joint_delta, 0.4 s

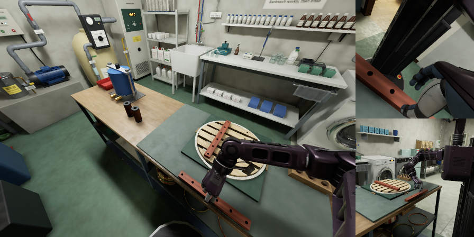R joints 78 51 -102 123 110 -70 -85, 284 -110 68, 0 0 -100, -86 52 0, 36, tips 13 15 105, 20 63 105, 5 64 106, -8 34 55, -18 32 50. Torso joints 634. Base. Head 6 43. Camera 133 6 581, 73 8 -68, 10 -99 0

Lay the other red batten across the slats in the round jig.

R464487488471469519481500t500499500i500500500m500500500r500501499l501500500 B500500500
